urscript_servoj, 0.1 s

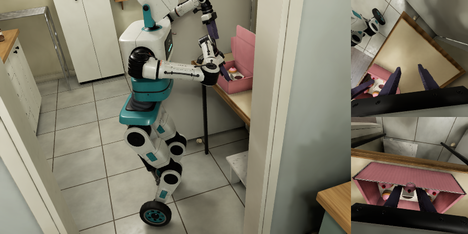R joints 76 -5 -84 96 51 -91 72, 428 151 908, 42 19 -89, -42 91 0, 43. L joints 140 98 -113 118 96 -102 5, 358 446 1032, 24 -8 -97, 30 95 0, 55. Torso joints 345. Base. Camera 414 -1381 1679, -16 81 -56, 99 14 -9
servoj([1.3330, -0.0872, -1.4665, 1.6737, 0.8896, -1.5806, 1.2635]) # right
rq_move(169) # right
servoj([2.4509, 1.7103, -1.9794, 2.0531, 1.6712, -1.7757, 0.0796]) # left
rq_move(145) # left
set_torso([0.345])
set_base([0.000, 0.000, 0.0000])

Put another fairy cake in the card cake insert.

servoj([1.3302, -0.0725, -1.4661, 1.6842, 0.8876, -1.5766, 1.2591]) # right
rq_move(171) # right
set_base([0.000, 0.000, -0.0001])
